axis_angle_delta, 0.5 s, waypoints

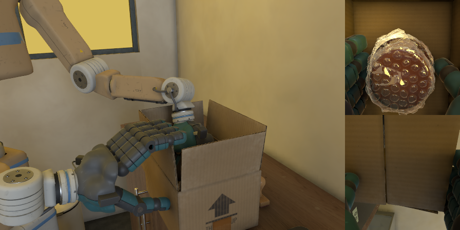R 614 36 186, 57 81 -12, 7 9 99, 146, tips 0 -88 181, 43 84 184, 14 84 184, -14 84 184, -43 84 184. L 636 175 60, 28 -25 -93, -68 -74 0, 104, tips 0 65 180, 43 -65 183, 14 -65 183, -14 -65 183, -43 -65 183. Camera 866 -414 472, -42 85 -31, 90 43 -4

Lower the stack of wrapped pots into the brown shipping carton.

right position: -0.1 0.0 -0.3; rotation: -0.41 0.45 -0.80 0.1; gripper: 14.2; thumb: 0.0 0.1 0.0; index: 0.0 -0.2 0.1; middle: 0.0 -0.3 0.1; ring: 0.0 -0.3 0.1; little: 0.0 -0.3 0.1
left position: -0.1 -0.1 4.9; rotation: 0.37 0.33 -0.87 0.6; gripper: 13.9; thumb: 0.0 2.1 0.1; index: 0.0 -1.7 0.1; middle: 0.0 -1.7 0.1; ring: 0.0 -1.7 0.1; little: 0.0 -1.7 0.1
